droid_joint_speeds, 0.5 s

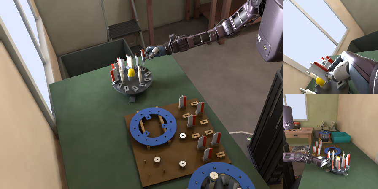R joints 6 35 -17 93 -15 -11 145, 573 -227 1003, 72 69 -8, 68 -72 -15, 0, tips 13 33 104, 14 43 105, 5 38 53, -9 36 47, -18 35 43. Torso joints 796. Base. Camera 558 813 1853, 3 -68 -73, -100 5 -9

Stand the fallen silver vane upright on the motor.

[-0.01, -0.10, 0.06, -0.14, -0.05, 0.15, -0.04, 1.00, 0.000, 0.000, 0.000, 0.001, -0.002, -0.001, 0.000, 0.000, 0.000, 0.000, 0.000, 0.000, 0.000, 0.000, 0.000, 0.000, 0.000, 0.000, 0.000]
